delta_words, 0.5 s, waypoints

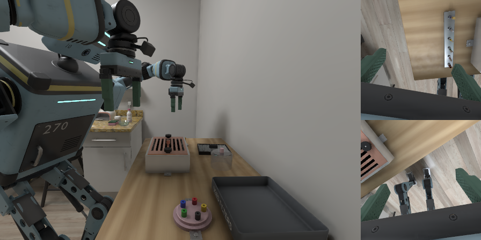R -148 42 457, 0 100 0, -29 0 -96, 110. L -18 107 962, 0 100 0, -29 0 -96, 110. Base. Camera 1093, 0 18 98, 100 -2 0

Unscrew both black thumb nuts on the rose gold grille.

R right 2 down 1 near 2 tipaway 0 L right 2 down 1 near 1 tipaway 0 B564467627
